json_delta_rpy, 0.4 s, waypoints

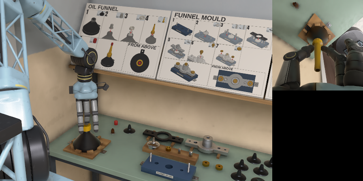R 655 240 967, 0 0 -100, -73 -68 0, 20, tips 0 -23 176, 30 95 177, 0 20 178, -30 95 176. Camera -384 -530 1607, 83 42 -37, 46 -88 3

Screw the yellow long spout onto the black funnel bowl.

{"arm": {"position": {"x": 0.4, "y": -0.7, "z": -0.2}, "rotation": {"roll": 0.3, "pitch": -0.1, "yaw": 35.0}, "grip": 0.22, "thumb": {"thumb_x": 0.0, "thumb_y": -5.9, "thumb_z": 0.1}, "index": {"index_x": 0.0, "index_y": 16.1, "index_z": -9.0}, "middle": {"middle_x": 0.0, "middle_y": 7.1, "middle_z": -0.1}, "ring": {"ring_x": 0.0, "ring_y": 15.6, "ring_z": -8.5}}}
